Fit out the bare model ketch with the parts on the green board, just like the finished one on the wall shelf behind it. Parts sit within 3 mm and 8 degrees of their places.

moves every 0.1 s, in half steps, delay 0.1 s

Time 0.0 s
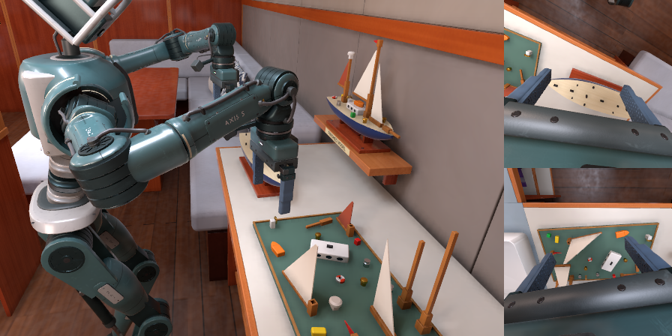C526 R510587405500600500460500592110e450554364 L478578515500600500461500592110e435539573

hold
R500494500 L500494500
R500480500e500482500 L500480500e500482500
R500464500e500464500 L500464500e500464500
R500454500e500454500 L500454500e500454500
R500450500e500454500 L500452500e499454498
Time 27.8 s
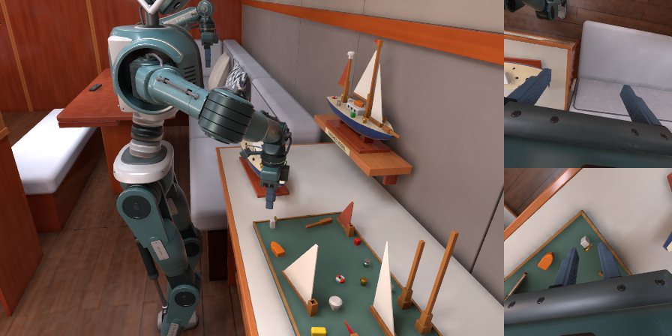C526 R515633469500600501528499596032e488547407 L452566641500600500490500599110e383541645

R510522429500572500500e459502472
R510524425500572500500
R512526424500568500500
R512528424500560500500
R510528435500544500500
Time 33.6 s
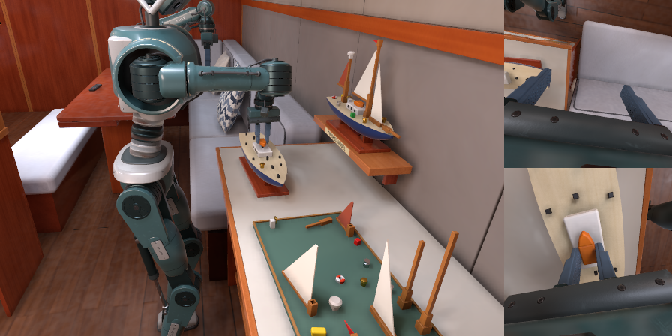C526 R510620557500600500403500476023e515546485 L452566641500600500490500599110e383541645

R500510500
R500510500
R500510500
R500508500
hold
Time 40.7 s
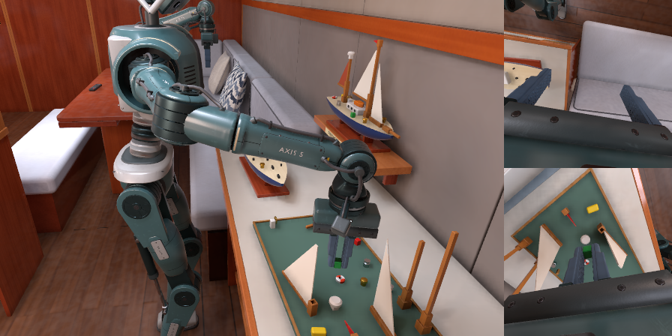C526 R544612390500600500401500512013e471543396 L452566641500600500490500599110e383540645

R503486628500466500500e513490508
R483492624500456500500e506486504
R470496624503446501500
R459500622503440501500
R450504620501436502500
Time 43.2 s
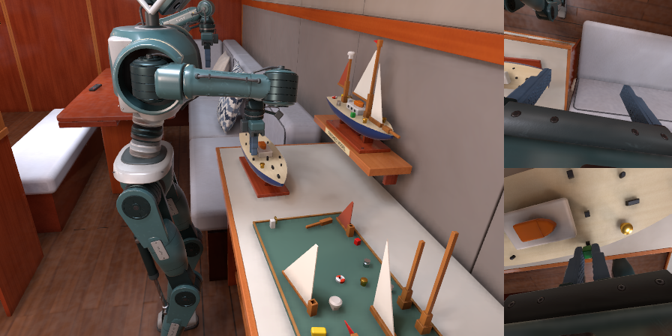C526 R502624539500600500524500403013e517548468 L452566642500600500490500599110e383541645

hold
hold
hold
R502504499
R502506499
R500508500
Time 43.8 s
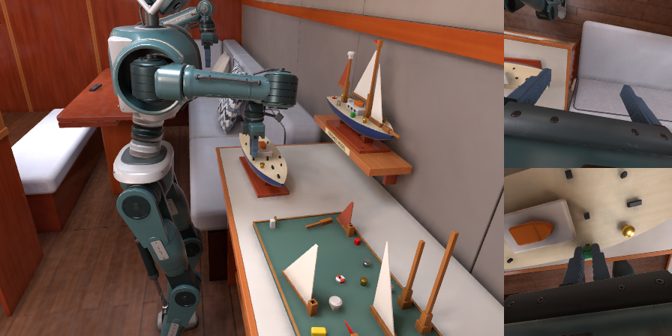C526 R502626539500600500524500403013e517549468 L452566641500600500490500599110e383541645

R500508500
R500508500
R500508500
R500508500
R500508500
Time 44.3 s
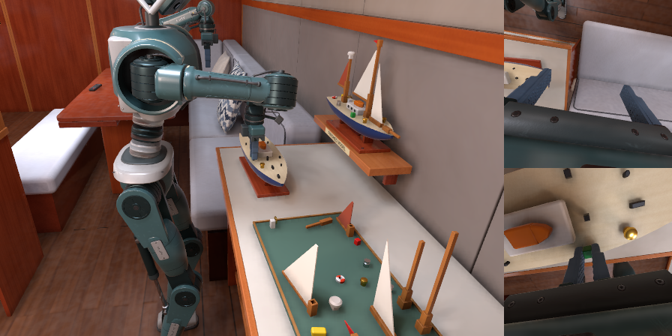C526 R502628539500600500524500403013e516550468 L452566641500600500490500599110e383541645

hold
hold
R500502500500500500531
hold
hold
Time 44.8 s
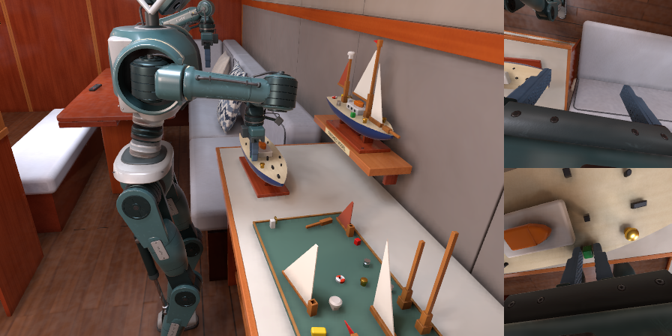C526 R502628539500600500524500403023e516551468 L452566641500600500490500599110e383541645

hold
hold
hold
R500496500
R500480500
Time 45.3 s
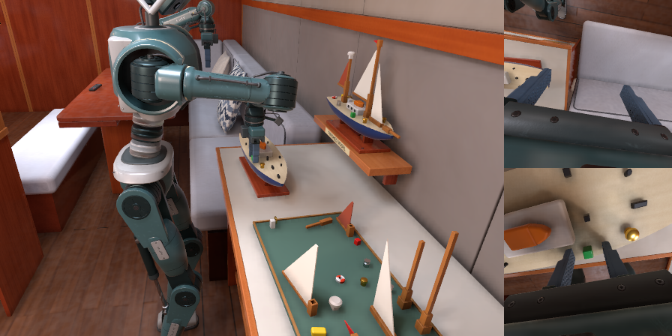C526 R502628539500600500524500403044e516551468 L452566641500600500490500599110e383541645

R502462493
R507462459
R513468421
R516478393498510501500
R520480379498520501500e475472377
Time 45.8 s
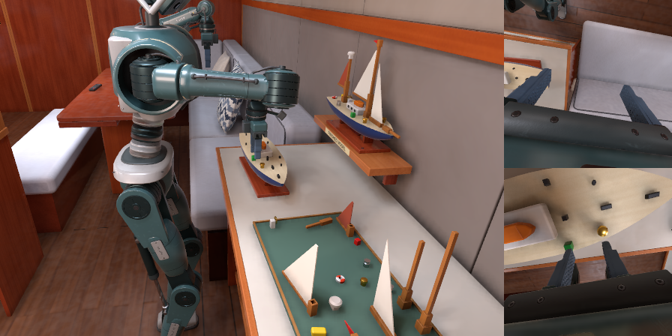C526 R504620527500600500523500403044e516546458 L452566642500600500490500599110e383541645

R519484375501532502500
R521484375500542500500
R524486373498550501500
R531484375498554501500
R537484378498558501500e416492397
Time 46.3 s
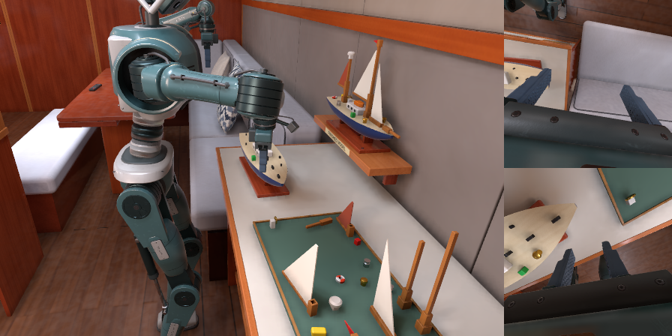C526 R511615490500600500481500402044e499541418 L452566641500600500490500599110e383541645

R539482379500562500500e413490413
R542482382500564500500
R545482383498566501500
R551482383498568501500
R554480385500566500500
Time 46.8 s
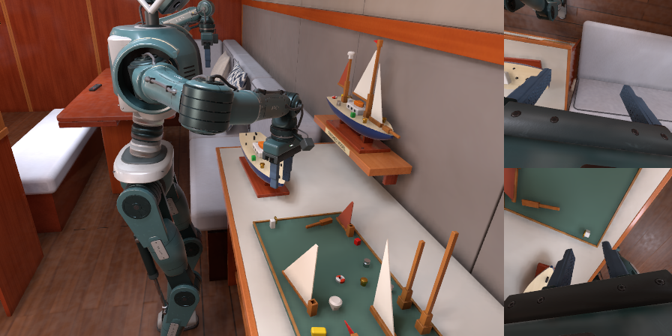C526 R521611460500600501432500427044e480541401 L452566641500600500490500599110e383540645

R554480386500562500500
R554480386498560501500
R552482387498556501500
R548482386498550501500e486492496
R546484381499546498500
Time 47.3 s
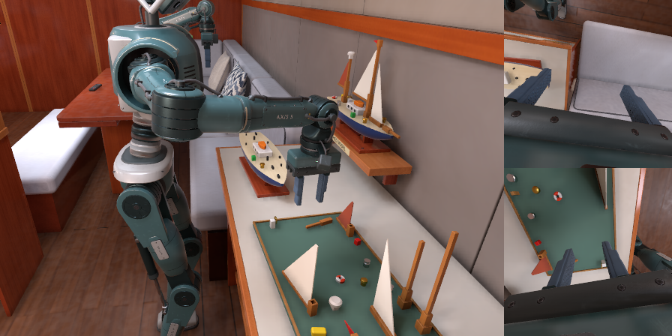C526 R537605426499600501402499480044e469541395 L452566641500600500490500599110e383541645

R539484379499538498500
R525490375498524501500
R512496375498512501500
R490506379
R470522386
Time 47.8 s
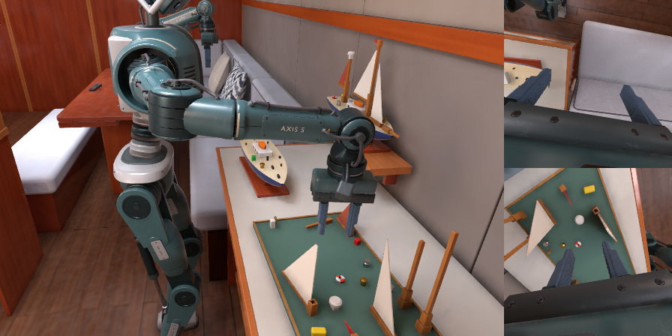C526 R542602395500600502400500501044e468541395 L452566641500600500490500599110e383541645

R469558409
R480592441
R490614472e516516505
R497620492e530518513
R500612500e537524517
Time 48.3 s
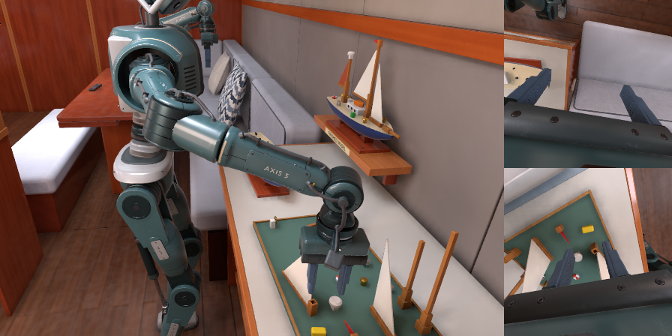C526 R536628377500600501400500500044e469546395 L452566641500600500490500599110e383541645

R501596502
R501570502
R500546500
R500520500
R500506500
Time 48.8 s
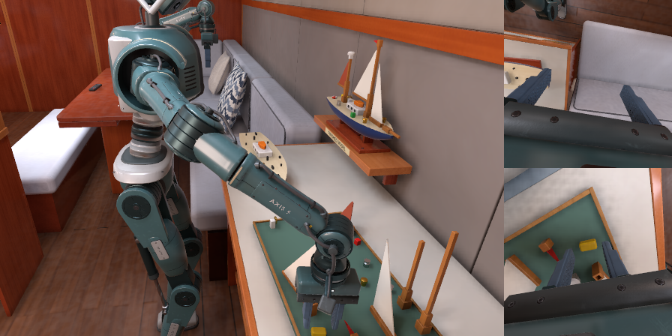C526 R536645378500600501400500501044e475552399 L452566641500600500490500599110e383541645

hold
hold
R501514502
R501528502
R501528502
R500520500
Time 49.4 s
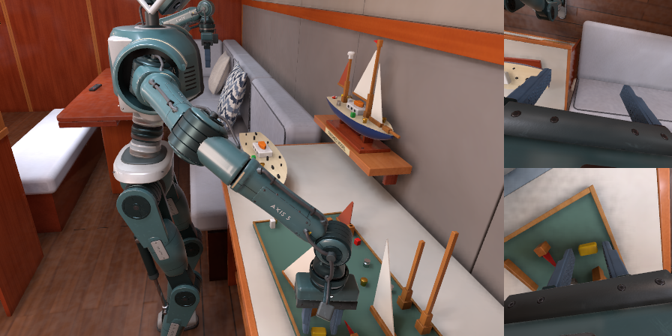C526 R536649378500600501400500500044e476554400 L452566641500600500490500599110e383541645

R500512500
hold
hold
hold
R500498500500500500460
R500498500500500500460
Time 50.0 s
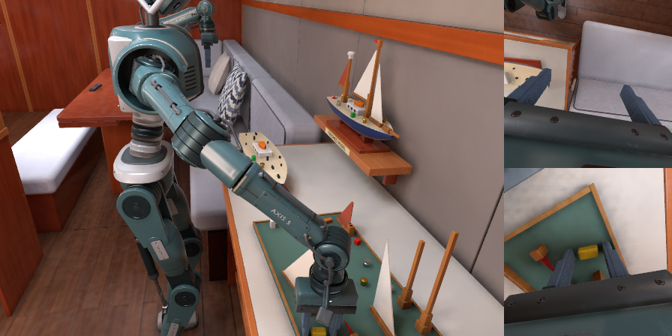C526 R536651378500600501400500501044e477556401 L452566641500600500490500599110e383541645

R500500500500500500460
R499500498500500500467
hold
hold
R500490500
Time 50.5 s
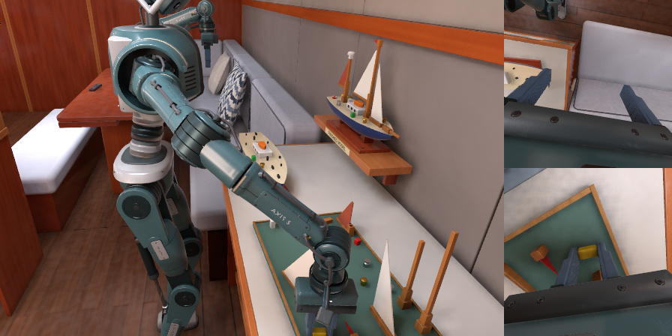C526 R536651378500600501400500501029e477556401 L452566641500600500490500599110e383541645

R501472502
R501446502
R500418500
R500398500
R500380500
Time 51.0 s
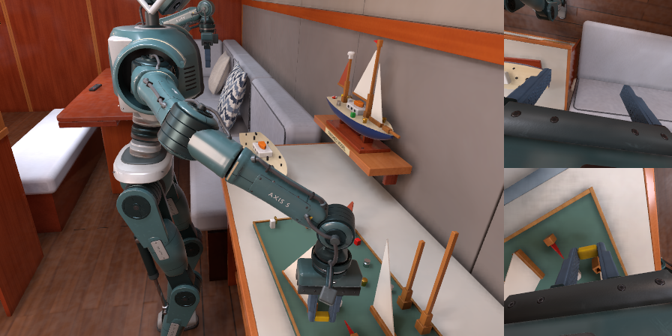C526 R537636378500600501400500500029e472550397 L452566641500600500490500599110e383541645

R498374501e464466483
R498370501e471472491
R505392528e484482497
R516428573501496502500e498488501
R524460608501488502500e513488506
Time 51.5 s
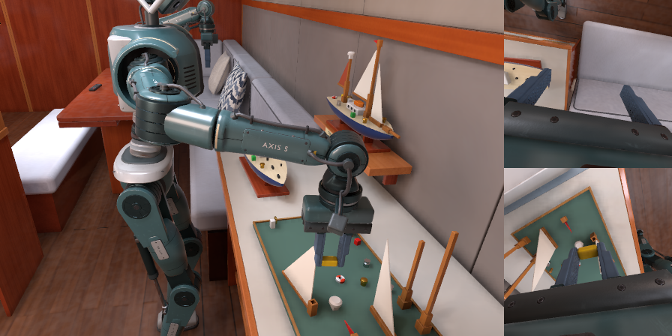C526 R537604382500600501400500500029e463543393 L452566641500600500490500599110e383540645

R525480624500480500500e522488509
R520492628500474500500
R512500627502470499500
R503506628503466501500
R498512630503464501500
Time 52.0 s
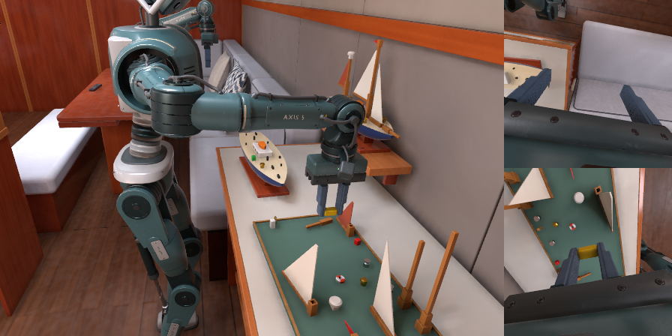C526 R542601416500600500403500478029e469540396 L452566641500600500490500599110e383541645

R493516629502462499500
R489518628502458499500e542490524
R484518626500456500500e551488531
R484520626500456500500e558494539
R481524625502456499500e560500545
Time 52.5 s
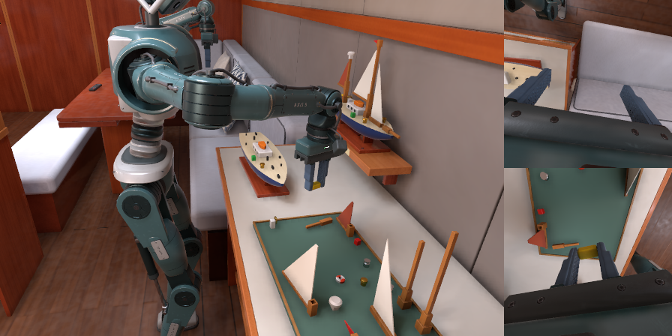C526 R539605451500600500418500442029e481538402 L452566641500600500490500599110e383541645

R479524623502454499500e559500550
R479522623502456499500e562502559
R477524624501456502500e567504572
R479524623500456500500e566508581
R478522622500458500500e559510588 Le503502501
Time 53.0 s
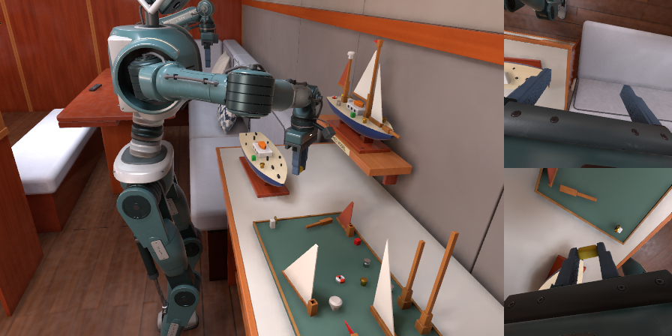C526 R534612485499600500450500414029e499539418 L452566641500600500490500599110e383541645

R477520626502460499500e554510596
R479518625502464499500e547512602 Le498504501
R480516627502466499500e541514609
R481516625502470499500e532512612
R479516625500474500500
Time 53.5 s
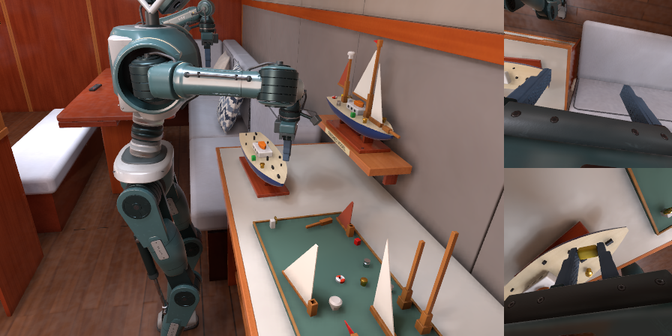C526 R528617520499600500483500401029e513541445 L452566641500600500490500599110e383540645

R481508625500480500500
R482506627502488499500
R484504628502494499500e491514621
R486504621e481514618
R489502605e475514601
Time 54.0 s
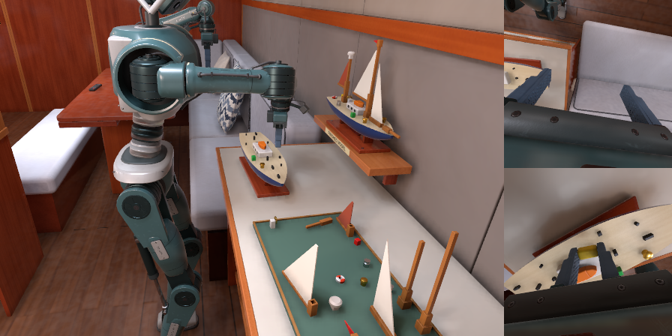C526 R523619554499600500497500400029e516546478 L452566641500600500490500599110e383541645

R492504581e475510580
R496506556
R498504532
hold
hold
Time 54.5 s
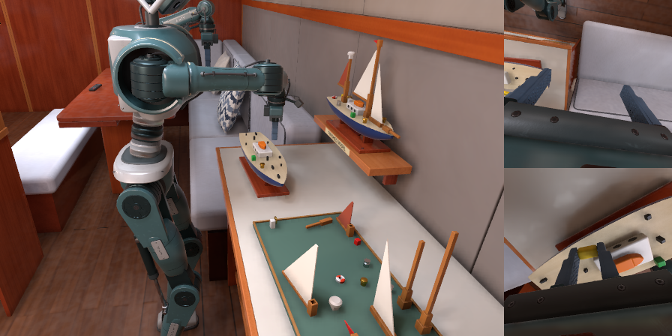C526 R522620571499600501497501400029e510549498 L452566641500600500490500599110e383541645

hold
hold
B500500501
B500501510
B500504527
B500506544
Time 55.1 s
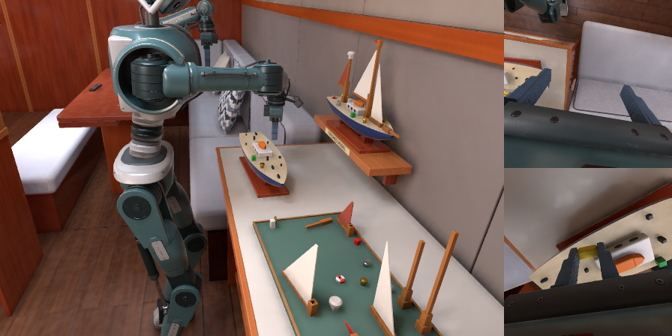C526 R521620573499600501499501400029e511549502 L449566642500600500488500599110e379541644

B501508556
B501508561
B501508557
B500507548
B500505534
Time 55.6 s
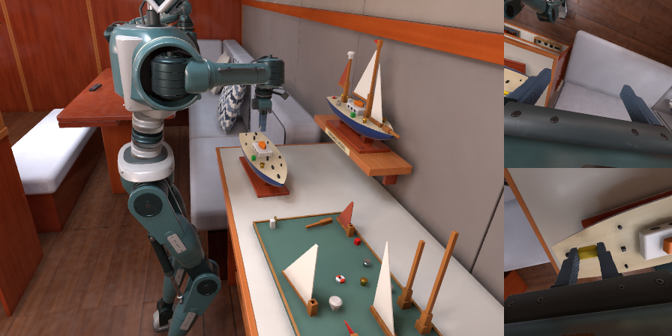C526 R509620595499600500518500402029e513549521 L426566650500600500469500595110e358541638

B500502514
hold
hold
hold
hold
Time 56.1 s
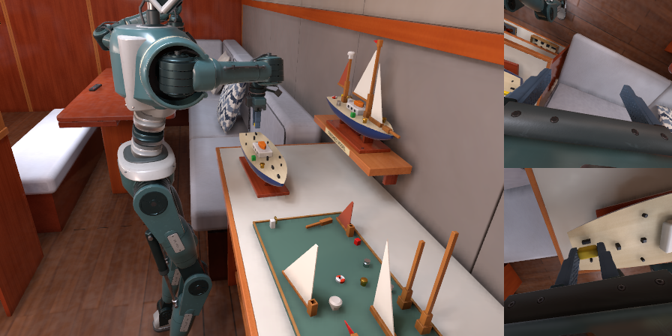C526 R505620602499600500523501403029e513549528 L418566651500600500463500593110e351541635

hold
hold
R501512502
R499526503
R499528503500498500500
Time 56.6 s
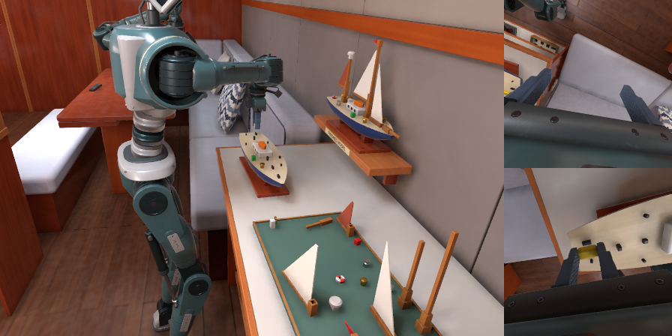C526 R504622602499600500523501403029e513550529 L418566651500600500463500593110e351541636

R499522503
R499512503
hold
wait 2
R502502499
R502504499
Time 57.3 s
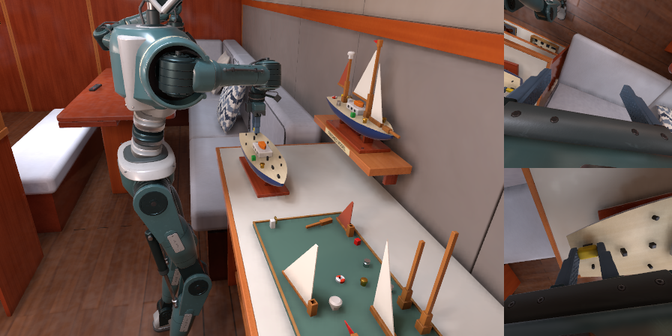C526 R504626602499600500524501403029e511553529 L418566651500600500463500593110e351541636

R500506500
R500508500
R500508500
R500508500
R500508500
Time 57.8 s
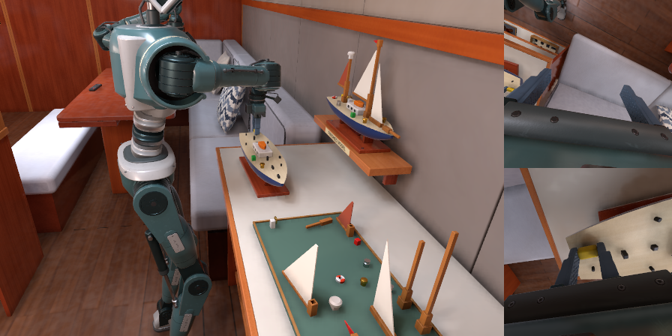C526 R504628602499600500524501403029e511554530 L418566651500600500463500593110e351541636

R500508500
R500506500
R500504500
hold
hold
R500502500500500500515
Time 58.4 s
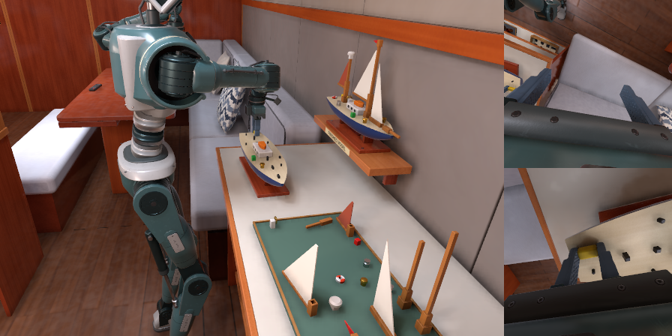C526 R504629602499600500524501403029e511555530 L418566651500600500463500593110e351541636

hold
hold
hold
hold
hold
R500488500
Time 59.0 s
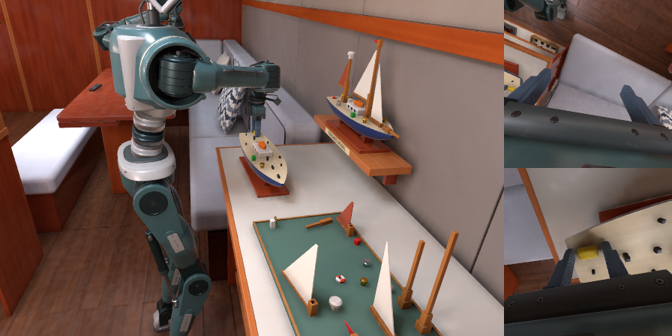C526 R504629602499600500524501403044e511555530 L418566651500600500463500593110e351541636

R500468500
R507456483
R518454454e541462452
R532460421499508498500e555462426
R542474395499520498500e560466403
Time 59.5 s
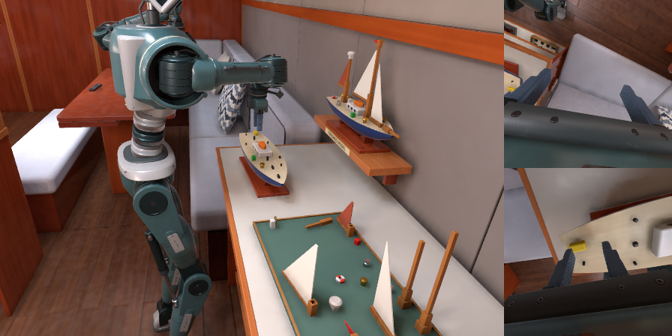C526 R507620596500600501524501403044e516549525 L418566651500600500463500593110e351541636

R546484381499530498500e559472387
R549488376499536498500e546476381
R549492376499542496500e533476381
R550494373498548494500
R546500374498552494500
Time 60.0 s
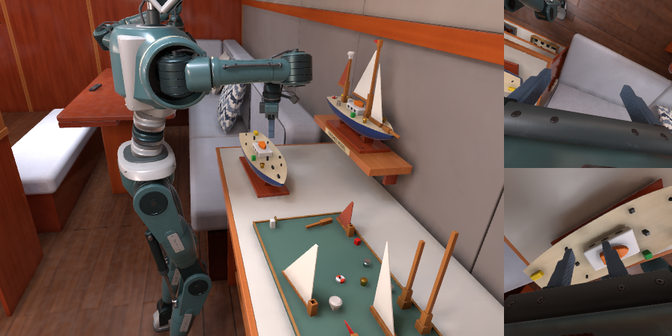C526 R521616559504600500487501401044e530541488 L418566651500600500463500593110e351541636

R547504372496554495500
R547510372496558495500e493492386
R545514373496560495500e484494391
R542518374496562495500e477504394
R540524375494562496500e470510400
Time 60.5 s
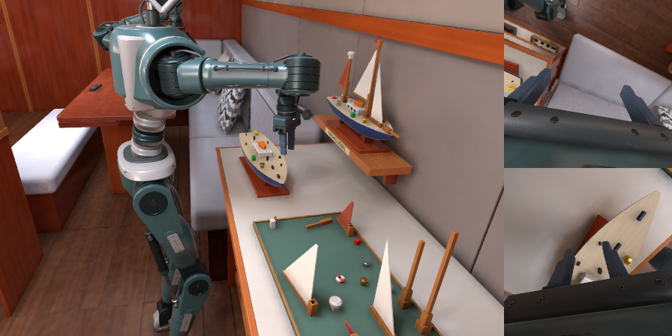C526 R532618528507600495441500419044e528539462 L418566651500600500463500593110e351541636

R540530375492564496500e467508414
R537534378492564496500e463512422 Le498502501
R537536378492564496500e462518424
R534538376493564498500e460516433
R531540375493562498500e461512441
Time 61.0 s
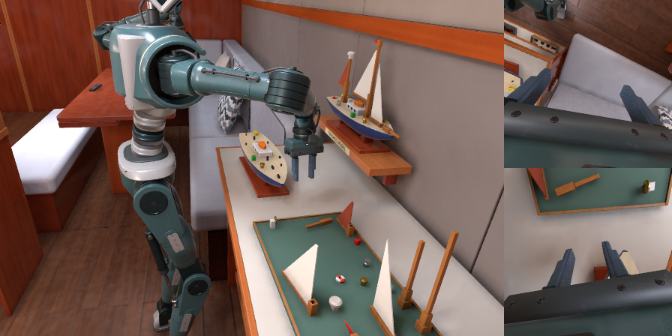C526 R543628490503599485403499474044e516544434 L418566651500600500463500593110e351540635

R530536378493560498500e462508452
R530530376494558500500
R526528373494556500500
R524524373494552500500
R522520372494548502500
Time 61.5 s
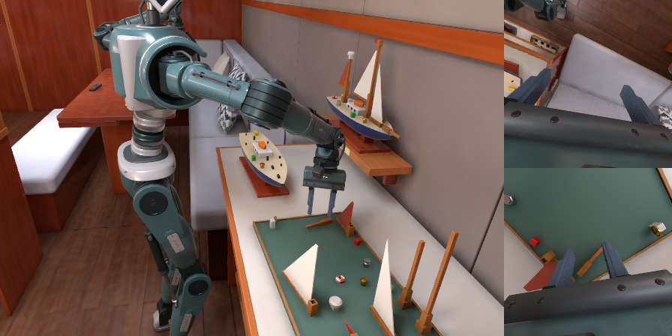C526 R550636456493598480404499529044e505546422 L418566651500600500463500593110e351541636

R520518373494544502500
R519516369494540502500
R516516378496532501500e489502491
R514520398498524501500e503506501
R512522424498516501500e509510508
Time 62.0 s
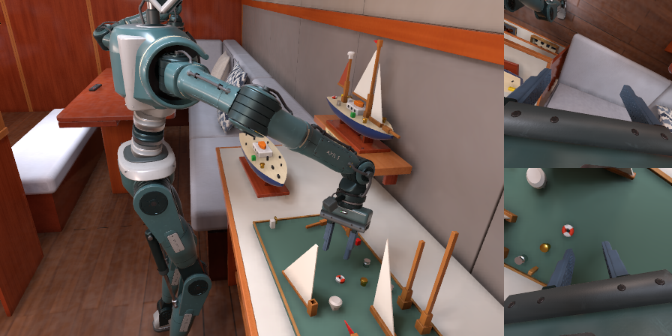C526 R555642423484597481420499559044e501548419 L418566651500600500463500593110e351541636

R509526451e508508510
R505520477
R501510491
hold
hold
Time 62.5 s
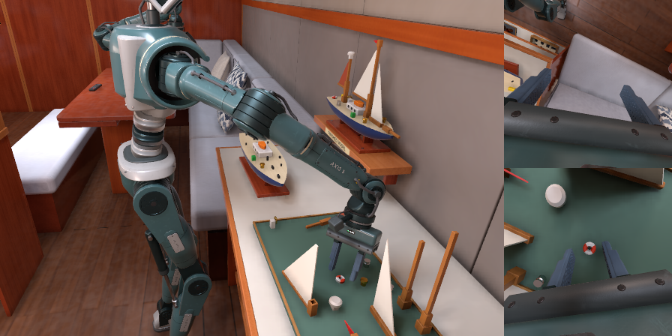C526 R556646416483597481421499562044e503550421 L418566651500600500463500593110e351541636

R499512503499500498491
R499524503
R499524503
R500516500
hold
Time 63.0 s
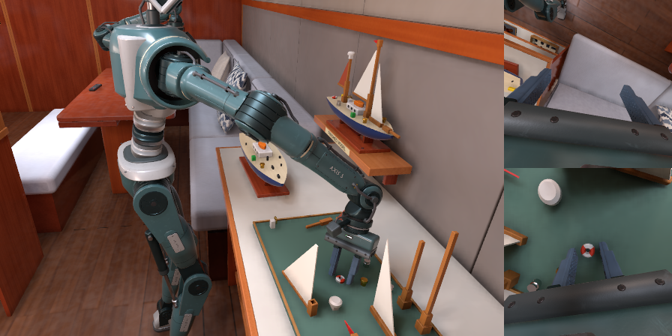C526 R555650416484597480421499562035e504551422 L418566651500600500463500593110e351541636

hold
hold
R500500500500500500465
hold
hold
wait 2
